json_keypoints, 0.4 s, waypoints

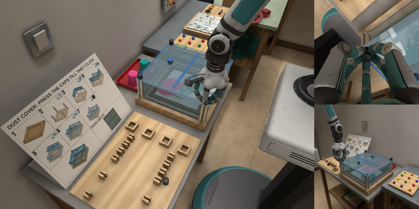R 363 10 161, 0 0 -100, 0 -100 0, 15, tips 0 -17 145, 18 -6 146, 9 13 147, -9 10 145, -12 -4 146. Base. Camera 238 626 777, 33 -59 -73, -87 -49 0
{"arm": {"points": [363.0, 10.1, 280.7, 363.2, 27.1, 160.7, 363.3, -7.5, 160.7], "thumb": [0.0, -16.8, 145.1], "index": [17.5, -5.8, 145.9], "middle": [9.1, 13.0, 146.8], "ring": [-8.6, 10.2, 145.1], "little": [-12.3, -4.5, 145.7]}, "base": [0.0, 0.0, 0.000]}

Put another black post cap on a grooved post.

{"arm": {"points": [364.3, 10.6, 288.5, 364.2, 28.7, 168.4, 364.6, -8.4, 168.5], "thumb": [0.0, -18.7, 145.6], "index": [18.5, -5.8, 145.9], "middle": [9.7, 13.9, 146.3], "ring": [-8.6, 11.2, 145.2], "little": [-13.3, -4.5, 145.8]}, "base": [0.0, 0.2, 0.000]}
